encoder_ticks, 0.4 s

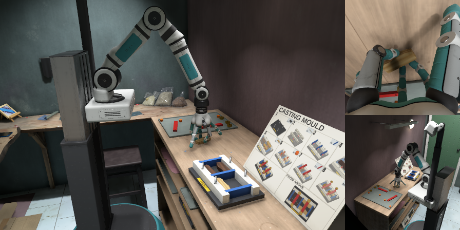R joints 3 37 118 1 25 -129, 514 -21 20, 1 0 -100, -58 82 0, 34, tips 0 -25 146, 106 -34 135, 15 20 146, -15 20 146, -107 -35 134. Torso joints 713. Base. Camera 295 -1234 584, 6 94 -33, 100 -7 -3
2081,2465,3388,2054,2334,585,34,0,-25,146,106,-34,135,15,20,146,-15,20,146,-107,-35,134,713,0,0,2048

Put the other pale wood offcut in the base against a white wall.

2089,2440,3393,2054,2353,577,19,0,-19,144,100,-33,140,13,17,145,-13,17,145,-98,-32,141,713,0,0,2048
